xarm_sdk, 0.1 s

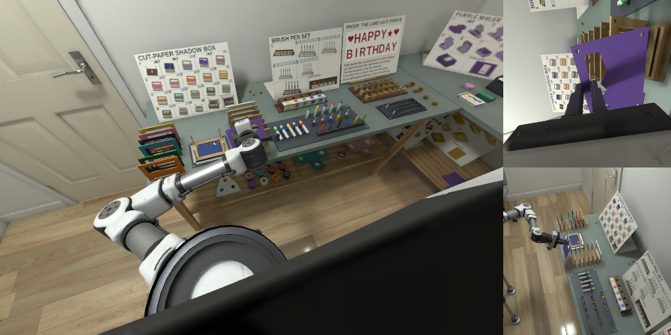R 727 -165 169, 90 -16 -41, -43 -17 -89, 15. Base. Camera 238 -24 642, 54 -19 -82, -33 -94 0
arm.set_servo_cartesian([726.9, -165.2, 168.6, -114.7, -12.6, -94.2])
arm.set_gripper_position(115)
base.move(0.0, 0.0, 0.0)

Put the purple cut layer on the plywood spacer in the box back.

arm.set_servo_cartesian([742.9, -137.9, 177.8, -131.4, -16.9, -92.6])
arm.set_gripper_position(0)
